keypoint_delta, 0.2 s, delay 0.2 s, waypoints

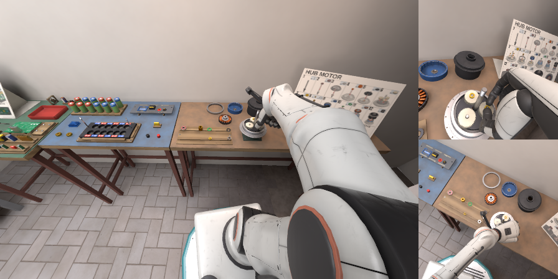R 262 491 525, -17 97 19, 77 1 64, 0, tips 24 50 155, 26 79 157, 9 61 95, -14 58 85, -30 58 76. Base. Head -9 49. Camera 1415, 0 75 66, 100 0 0

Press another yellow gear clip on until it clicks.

R501496500494501496501501502t501506497i501495498m500501496r499501496l500501497 B500500500
